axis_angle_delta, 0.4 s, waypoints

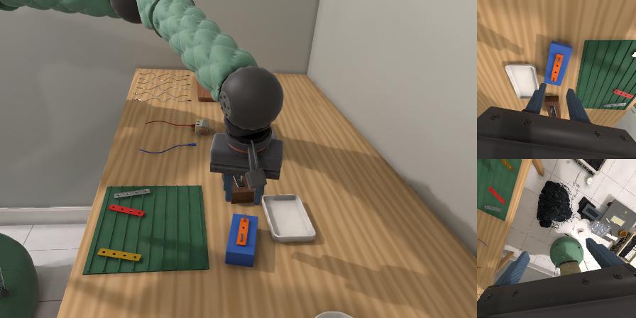R 641 17 268, 0 0 -100, 0 -100 0, 110. L 1030 337 109, -15 21 -97, -81 -58 0, 40. Camera 1376 -110 498, -55 68 -49, 75 66 8

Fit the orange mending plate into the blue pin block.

right position: 0.0 0.0 0.0
left position: -4.2 -0.4 5.8; rotation: -0.27 0.88 0.39 0.2
